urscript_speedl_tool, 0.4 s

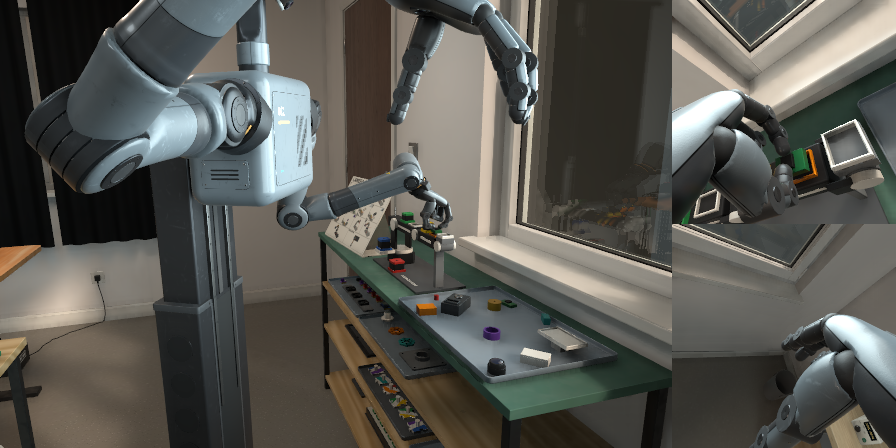R 116 -8 473, 0 100 0, 91 0 -42, 96, tips 17 -13 122, 29 106 123, 6 107 125, -18 107 121. L 297 328 1410, -1 100 3, -88 0 -48, 1, tips 17 -34 108, 25 -58 110, 6 -45 63, -13 -42 57. Base. Camera 515, 0 21 98, 100 2 0

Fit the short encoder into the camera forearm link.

speedl(in_tool([0.000, 0.000, 0.000, 0.00, 0.00, 0.00]), a=5) # right
rq_move(0) # right
set_thumb([0.000, 0.000, 0.000]) # right
set_index([0.000, 0.000, 0.000]) # right
set_middle([0.000, 0.000, 0.000]) # right
set_ring([0.000, 0.000, 0.000]) # right
speedl(in_tool([0.001, 0.000, 0.023, 0.00, 0.00, 0.00]), a=5) # left
rq_move(255) # left
set_thumb([0.000, 0.000, 0.000]) # left
set_index([0.000, 0.000, 0.000]) # left
set_middle([0.000, 0.000, 0.000]) # left
set_ring([0.000, 0.000, 0.000]) # left
set_base([0.000, 0.000, 0.000])
